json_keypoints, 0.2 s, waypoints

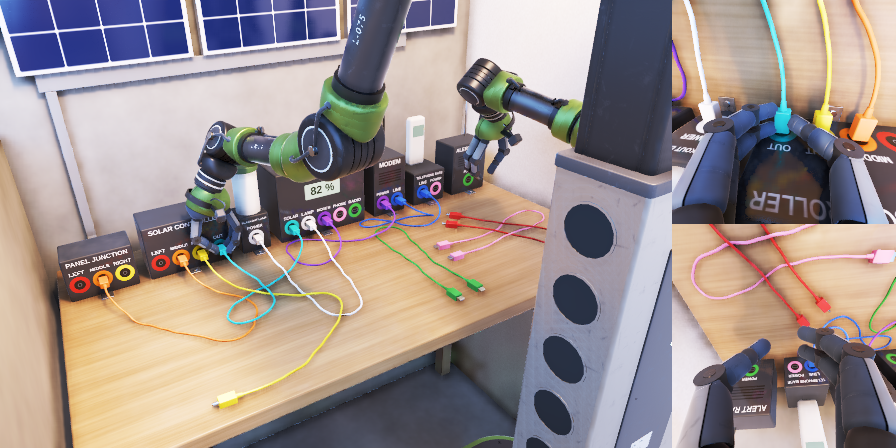R 415 -235 133, 18 0 -98, 0 100 0, 29, tips 0 -24 145, 12 23 146, -12 23 147. L 555 381 45, 5 -10 -99, 5 99 -10, 10, tips 0 12 143, 12 -15 146, -12 -14 146. Base. Camera -447 606 584, 80 -41 -45, -47 -88 -4
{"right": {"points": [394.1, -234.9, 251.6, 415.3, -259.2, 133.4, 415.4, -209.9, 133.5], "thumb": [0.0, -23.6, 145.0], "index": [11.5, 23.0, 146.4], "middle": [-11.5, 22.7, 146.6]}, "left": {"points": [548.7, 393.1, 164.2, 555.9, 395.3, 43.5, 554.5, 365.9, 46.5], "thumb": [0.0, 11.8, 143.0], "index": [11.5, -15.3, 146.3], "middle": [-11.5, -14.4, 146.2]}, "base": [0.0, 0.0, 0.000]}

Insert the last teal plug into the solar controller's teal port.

{"right": {"points": [398.0, -234.6, 250.1, 418.7, -258.9, 131.8, 418.7, -209.6, 132.0], "thumb": [0.0, -23.7, 145.0], "index": [11.5, 23.1, 146.3], "middle": [-11.5, 22.4, 146.5]}, "left": {"points": [549.2, 392.3, 163.9, 557.6, 390.4, 43.8, 556.6, 370.5, 45.7], "thumb": [0.0, -24.5, 116.6], "index": [11.5, 18.4, 127.2], "middle": [-11.5, 19.1, 127.1]}, "base": [0.4, 0.1, -0.002]}
